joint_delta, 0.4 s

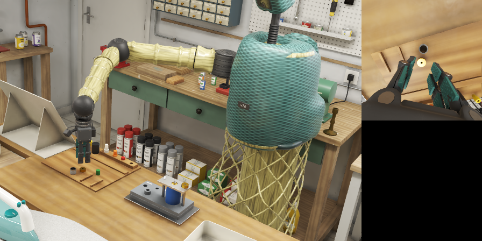R joints 94 55 72 92 -88 -76 -117, 794 -378 83, 0 0 -100, -45 -89 0, 40. Torso joints 693. Camera 1878 1053 1042, -70 -59 -39, -67 74 9

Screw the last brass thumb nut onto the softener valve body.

R492498491498494518503500
